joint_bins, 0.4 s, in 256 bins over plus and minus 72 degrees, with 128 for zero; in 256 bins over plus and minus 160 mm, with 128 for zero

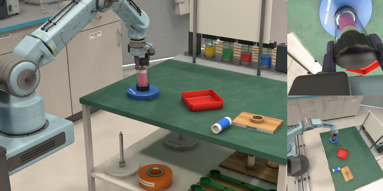R joints 7 56 18 71 -36 65 -91, 698 30 136, 0 0 -100, 100 -5 0, 53. Torso joints 556. Base. Camera -799 -1170 762, 73 57 -37, 61 -79 -2

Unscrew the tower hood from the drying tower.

137 132 142 124 112 135 54 155 128 128 128 128
